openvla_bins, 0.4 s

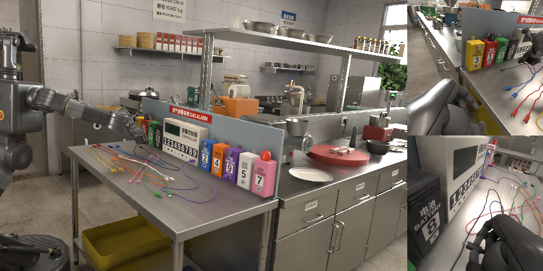R -347 55 1875, 28 85 45, 62 20 -76, 1, tips 18 35 105, 18 57 108, 6 46 62, -10 43 56, -22 42 50. L -745 -101 2088, 23 87 -44, -91 3 -41, 13, tips 15 -27 124, 15 -66 125, 6 -44 74, -10 -41 66, -21 -39 59. Base. Camera 526, 6 -98 -21

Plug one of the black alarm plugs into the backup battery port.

147 136 147 123 125 134 0 128 128 128 128 128 128 128 128 128 128 128 128 128 128 128 128 128 128 128 128 128 35 128 128 128 128 128 128 128 128 128 128 128 128 128 128 128 128 128 128
